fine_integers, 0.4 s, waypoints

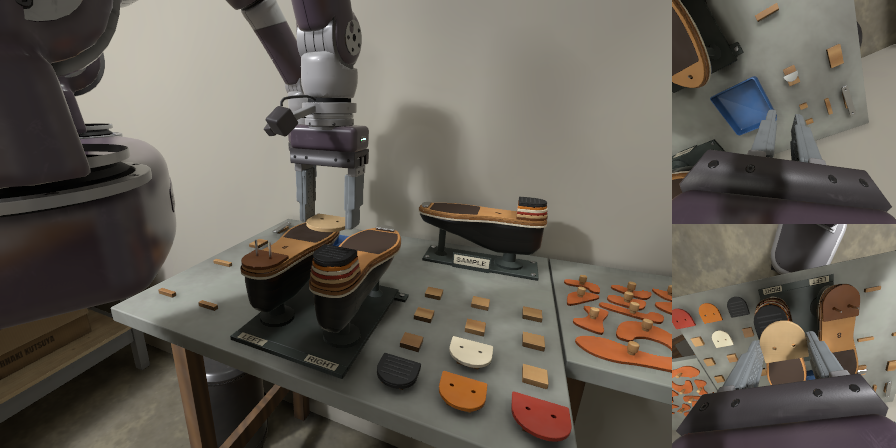R 354 -38 209, -2 1 -100, -52 85 2, 61. L 497 304 178, 0 0 -100, 5 100 0, 24. Base. Camera 107 -452 359, 50 80 -32, 85 -53 -1
35417,-3829,20907,8449,-30138,-233,6121,49671,30354,17809,-773,-31406,-77,2373,0,0,0

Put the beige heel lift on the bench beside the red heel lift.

46198,-16177,17255,8467,-30197,-151,5128,49642,30355,17823,-774,-31407,-74,2373,-4,-5,-1
